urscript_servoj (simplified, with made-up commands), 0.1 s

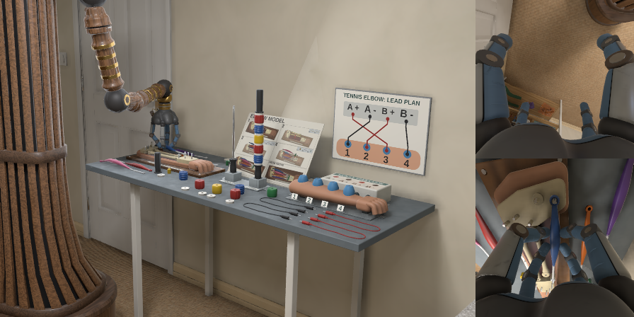R joints 35 8 -35 90 5 -97 72, 591 -275 76, 0 0 -100, 32 -95 0, 33, tips 0 -26 179, 26 1 178, 1 27 178, -25 -1 178. L joints -67 -29 87 111 35 -102 42, 463 520 199, 9 -7 -99, -64 -77 -1, 195, tips 0 110 179, 110 0 179, 0 -110 179, -110 0 179. Torso joints 591. Base. Camera -1962 -1677 706, 90 36 -23, 37 -93 1
right: servoj([0.6104, 0.1408, -0.6177, 1.5774, 0.0789, -1.6879, 1.2604])
right: rq_move(212)
right: set_thumb([0.000, -0.026, 0.179])
right: set_index([0.026, 0.001, 0.178])
right: set_middle([0.001, 0.027, 0.178])
right: set_ring([-0.025, -0.001, 0.178])
left: servoj([-1.1774, -0.4982, 1.5133, 1.9399, 0.6045, -1.7817, 0.7294])
left: rq_move(0)
left: set_thumb([0.000, 0.110, 0.179])
left: set_index([0.110, 0.000, 0.179])
left: set_middle([0.000, -0.110, 0.179])
left: set_ring([-0.110, 0.000, 0.179])
set_torso([0.591])
set_base([0.000, 0.000, 0.0000])

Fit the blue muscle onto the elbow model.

right: rq_move(206)
right: set_thumb([0.000, -0.029, 0.179])
right: set_index([0.028, 0.000, 0.178])
right: set_middle([0.000, 0.028, 0.178])
right: set_ring([-0.028, 0.000, 0.178])
set_base([0.000, 0.000, 0.0001])
